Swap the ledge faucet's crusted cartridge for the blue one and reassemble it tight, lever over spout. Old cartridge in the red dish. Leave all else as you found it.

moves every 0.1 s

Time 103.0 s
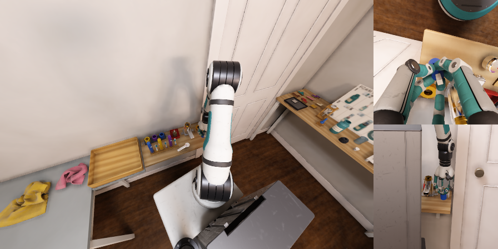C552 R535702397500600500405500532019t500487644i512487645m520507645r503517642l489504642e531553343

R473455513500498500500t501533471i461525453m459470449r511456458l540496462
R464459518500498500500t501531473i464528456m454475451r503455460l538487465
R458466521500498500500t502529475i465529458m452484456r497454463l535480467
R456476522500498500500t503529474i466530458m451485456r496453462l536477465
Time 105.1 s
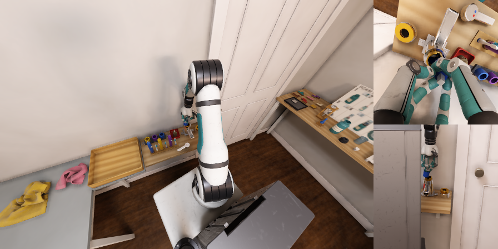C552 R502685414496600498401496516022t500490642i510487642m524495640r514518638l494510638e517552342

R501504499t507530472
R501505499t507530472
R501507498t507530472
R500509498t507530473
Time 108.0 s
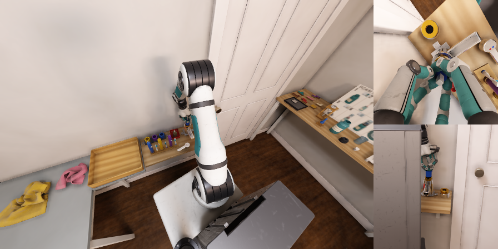C552 R503684416521597509408523467022t500490642i509486642m523494640r514517637l495510638e510552340

R500501500
R501502500
R501502500
R501503500
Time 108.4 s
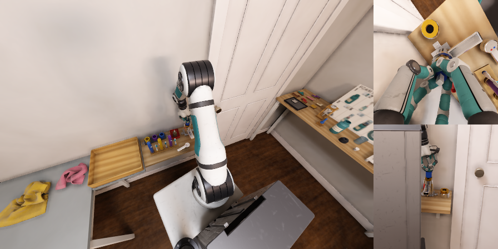C552 R503685416521597509409523466022t500490642i509486642m523494640r514517637l495510638e510552341

R501504499
R501504499
R501506499
R501506499
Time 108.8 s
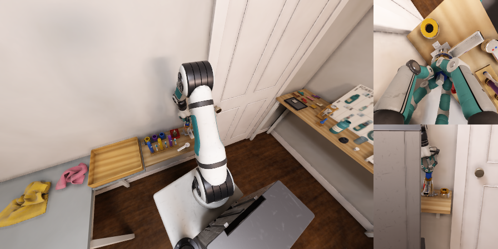C552 R502687416521597509409523466022t500490642i509486642m523494640r515517637l495510638e510553342

R501506499
R502506499
R502506499
R502506499
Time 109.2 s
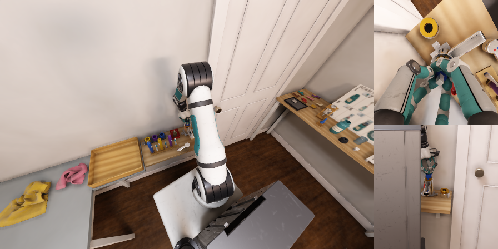C552 R503689416521597509409523466022t500490642i509486642m523494640r515517637l495510638e509554343

R501506499
R501507499
R502507499
R502506499
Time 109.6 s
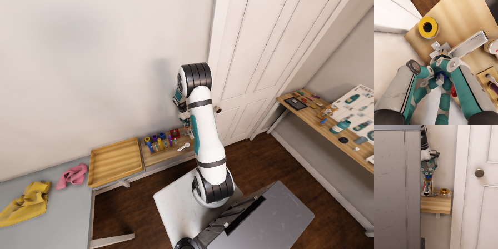C552 R502692416521597509409523466022t500490642i509486642m523494640r515517637l495510638e509556344

R502506499
hold
hold
R501499499
hold
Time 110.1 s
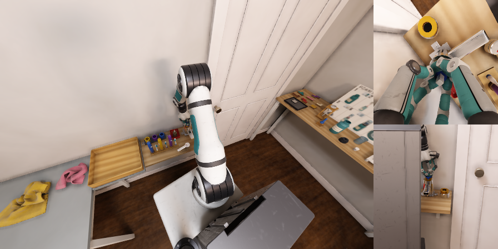C552 R502692416521597509409523466022t500490642i509486642m523494640r515517637l495510638e509556344

hold
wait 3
R502498498t500518487i475513480m473484476r505473480l521499482
R502496497500500501500t500502499i497502499m497498499r500497499l502500499
R502494496499500503500t500499500i499500500m500501500r500501500l499500500
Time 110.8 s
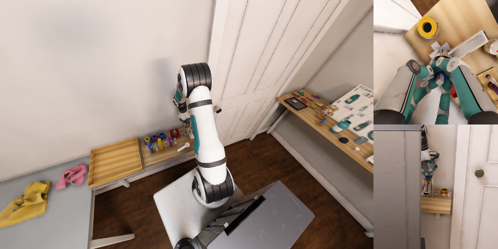C552 R503692416521597509409523466022t500490642i510486643m524494640r514517637l494510638e509555344

R502493495498500505500i500501499m500500499
R502495495497500507500t500500499i499501498m499499498r501499498l500499499
R502496496496500508500t500500499i499501498l501499499
R502497496496500508500t500497499i502501499m501504500r497502499l498497499
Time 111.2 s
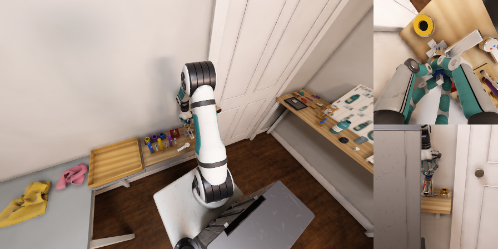C552 R503691414511599505407512466025t500486644i513484644m525496640r512520638l489510640e512554343

R501498496496500508500t500489501i508501501m500514503r485506504l488489503
R501499497497500507500t500481502i513499502m499521505r475509507l480485504
R501500498498500506500t500480502i514504502m497523505r475506507l478479504
Rt500491502i510505502r484504505l487487504
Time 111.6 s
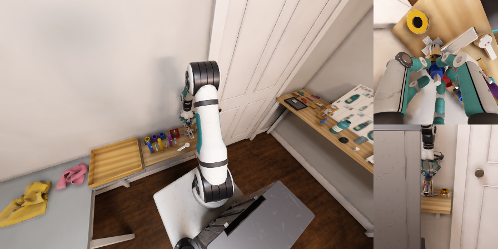C552 R503690413501600501406501465041t500469645i524485645m523515645r491526644l473496644e515554344

R501500500t500499501i506505501m497510501r491500502l496494502
R500500500m498505501l501500502
Rm498503501r497499501
Rm499502501
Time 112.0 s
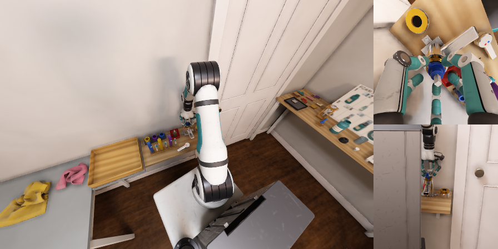C552 R503691413500600500406500465047t500468646i530490646m520524646r483526646l468489646e515554344

hold
Ri499501501m498499500r500499500l502501500
Rt500504501i496502501m496496500r503496500l505502500
R500499499t500508500i493503500m495493500r505493500l508503500
R500500499t500510500i490503500m494491500r506491500l510503500
Rt500511500i489504500m493490500r507490500l511504500
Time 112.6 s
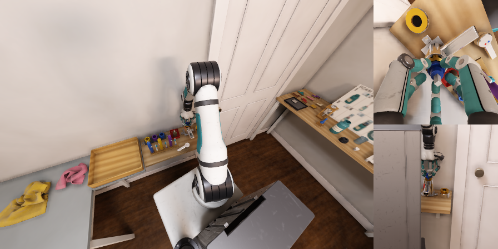C552 R503691413500600500406500465034t500475646i524492647m515520647r485520647l476492647e515554344

Rt500505500i494502499m496495499r503495499l506502499
Rt500498500i494502499m497496499r503495499l506502499
Rt500504497i492502495m495493495r505493495l508502495
Rt500506497i491503495m495493495l508503495
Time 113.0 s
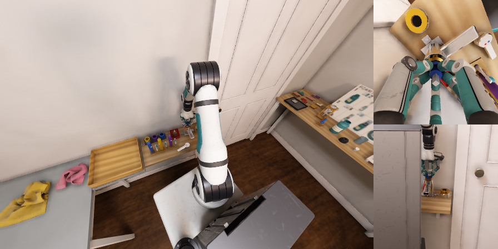C552 R503691413500600500406500465023t500478647i518494647m511515647r489515647l482494647e515554344

R501499499500499500500t500508497i489503494m493491495r506492495l510503495
Rt500508497i488504494m493490494r507491494l511504494
Rt500508496i487504493m492489493r508490493l512504493
R500499499500501500500t500508496m492488492r509489492l514504492
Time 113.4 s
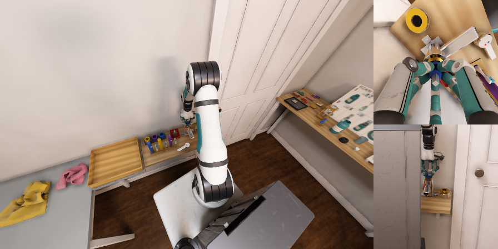C552 R503691413500600500407500464021t500481645i518494646m511515647r489515646l482494647e515554344

R500499499500506500500t500508496i486505492m491487492r510488492l515505492
R501498499500513500500t500509496i484505491m490486491r510487491l516505491
R501498499500525500500t500510495i483506490m489486490r511486490l517505490
R501498499500536500500t500510494i483506490m489486489l517505490
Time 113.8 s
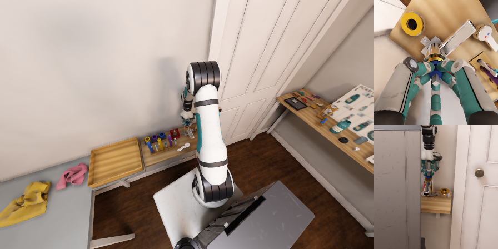C552 R503691413500600500401500485019t500482645i517494646m511514646r490514646l483495646e515554344

R501498499500544500500t500511493i482507489m488485488r510486489l518505489
R501498499500548500500t500512493i481507488m488485488r510484489l518505489
R501499499500550500500m487484488r511484488
R501499499500550500500t500513493i479508487m486483487r511483488l519505488
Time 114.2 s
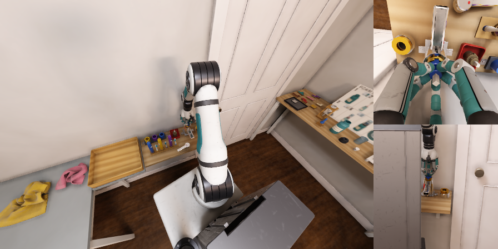C552 R503690413500600500415500553018t500483645i516494646m510513646r491513645l484495645e515554344

R501499499500547500500t500514492i478508486m486482486r512482487l520505487
R501499499500542500500i477509485m485481485r513481486l521506487
R501499499500533500500t500515491i477509484m485481484r513480485l522506486
R500499499500524500500t500516490i476509483m484480483r514479484l523506485
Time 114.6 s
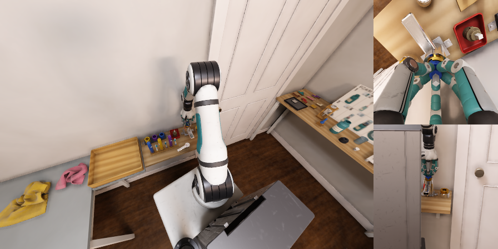C552 R503690413500600500457500590017t500483645i516494646m510513646r491513645l484495645e515554344

R500499498500513500500t500517490i475510482m483479482r514479483l524506484
Rt500518489i474510481m483478481r515478482l525507483
R501499499t500516491i476509484m485480484r513480485l522506486
Rt500517489i474510481m483478481r515478482l525507483
R501499499500501500500t500515491i477509485m485481485r513481486l521505487
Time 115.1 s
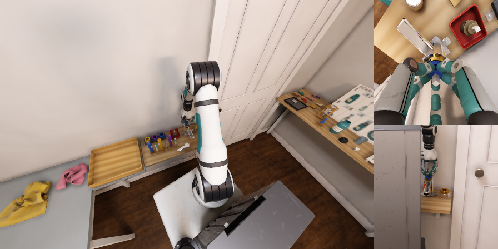C552 R503690413500600500472500596017t500483645i516494646m510513646r491513645l484495645e515554344

R501500499500506500500t500512493i481508488m488485488r510485489l517504490
R500500499500510500500t500513492i480508487m487484487r511483488l518504489
R500502499500507500500t500515491i477509485m485481485r513481486l521505487
R501503499t500517489i475510482m484479482r514479483l524506484
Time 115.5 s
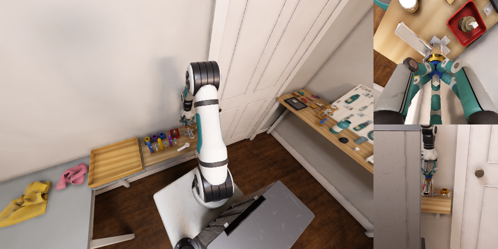C552 R503691413500600500481500598017t500483645i516494646m510513646r491513645l484495645e515554344

R501505499t500518489i474510481m483478482r515478482
R501506499
R501507499
R500506498
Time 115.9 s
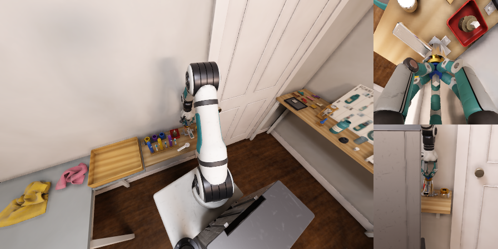C552 R503693414500600500482500598017t500483645i516495646m510513646r490513645l484495645e515555345

R500504498
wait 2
R501502498t500509495i486505492m491488492r509488492l513504493
R501500498t500501500i499500500m500499500r500499500l501500500
R500499498t500499500i501500500m500501500r500501500l499500500
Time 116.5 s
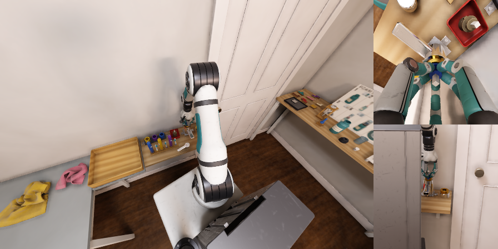C552 R503693413500600500482500598019t500482646i517494646m510514646r489514646l483494646e515555345

Rm500501500
Rt500499499i500500499m500500499r500500499l500500499
Ri501500499m500500499r500500499l500499499
Rt500495500i505498500m503503500r497503500l496498500
Rt500490501i510497500m507509500r494509500l490496500
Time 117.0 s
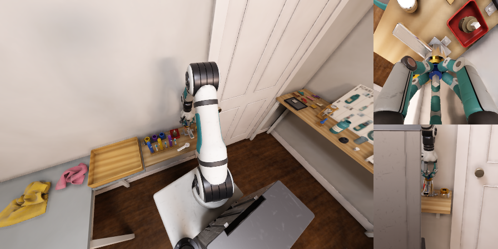C552 R503693413500600500482500598024t500480645i519494645m511516646r488516646l481494645e515555345

Rt500487501i512496501m509512500r490513500l487496501
R501498500t500486501i513496501m509512500r491512500l487496501
R501494500500499500500t500491501i510497501m506508501r494508501l490497501
R502488500500497500500
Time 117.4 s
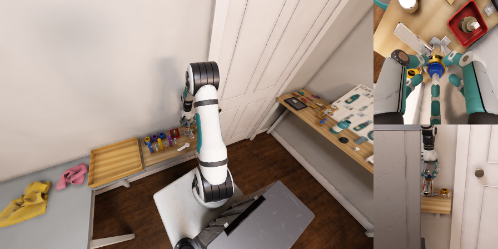C552 R503691413500600500481500598056t500464646i533489646m521529646r478529646l466489647e515555344

R506481500500490500500
R511477501500481500500l499500500
R516478503500469500500
R521482504500459500500
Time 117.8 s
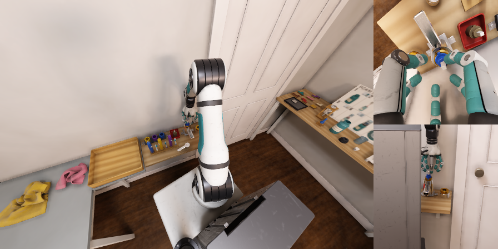C552 R508682415500600501447500585058t500463647i535489647m522530647r478530647l465489647e518551341

R523489504499455500500
R523496504499454500500
R522504504500453500500
R523510503500453500500
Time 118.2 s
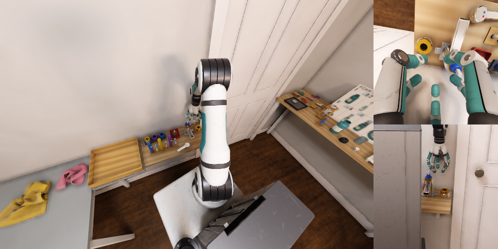C552 R518682417500600500405500530058t500463647i535489647m522530647r478530647l465489647e522551341

R522518503500455500500
R520527503500459500500
R517534503501467500500
R512538502501475500500
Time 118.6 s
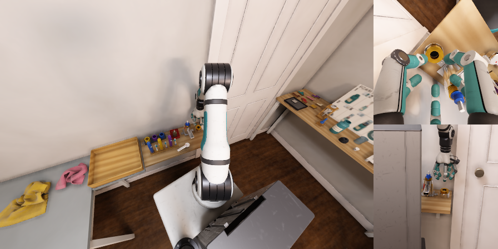C552 R525693418500600500402500479058t500463647i535489647m522530647r478530647l465489647e526557348

R507534500500484500500
R504527499500492500500
R502518499501497500500
R500511498
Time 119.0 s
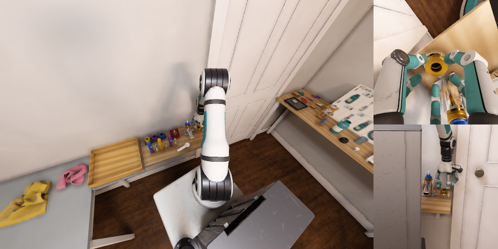C552 R527706418500600499407499463058t500463647i535489647m522530647r478530647l465489647e527564354

R500505499
hold
hold
hold
R499502498
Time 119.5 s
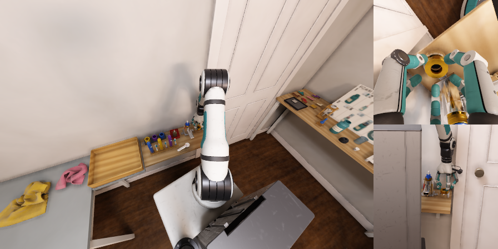C552 R527707419500600500407500463058t500463647i535489647m522530647r478530647l465489647e527565354

R499506498
R499509499
R499510499
R499509499
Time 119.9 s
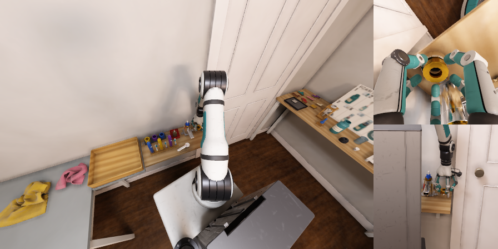C552 R527712418500600500407500464058t500463647i535489647m522530647r478530647l465489647e527568356

R499506499501499499500
R499503499
R500500499500500500500
hold
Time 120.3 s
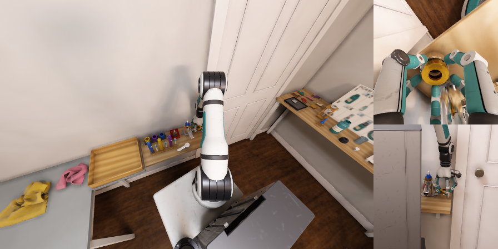C552 R527713418500600500407500463058t500463647i535489647m522530647r478530647l465489647e526569357

hold
Rt500502500i498500500m499498500r501499500l502500500
Rt500505500i495501500m497496500r503496500l505501500
Rt500505500
R500499500t500505500i495502500m497496500r503496500l505502500
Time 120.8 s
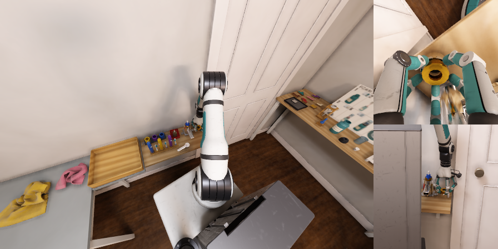C552 R527713418500600500407500463052t500466647i533489647m520528647r479528647l467489647e526569357

Rt500504498i495502498m497496498r503496498l505502498
R500498499t500513494i483506492m489485492r511486492l517506492
R500493499t500522489i471510483m481474483r519475483l529510483
R500486499t500526486i465511478m478469477r522470478l535511478
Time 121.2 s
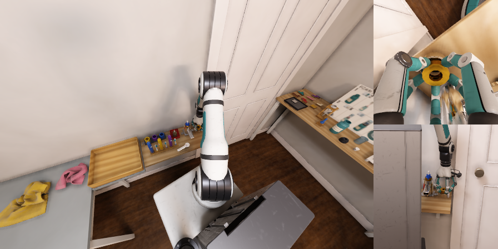C552 R527712418500600500407500463044t500470645i529490645m518525646r482524645l472491645e526568356

R500475499i465512477m478469476
R500464498t500526486
R499454498500498500500
R496449498500494500500
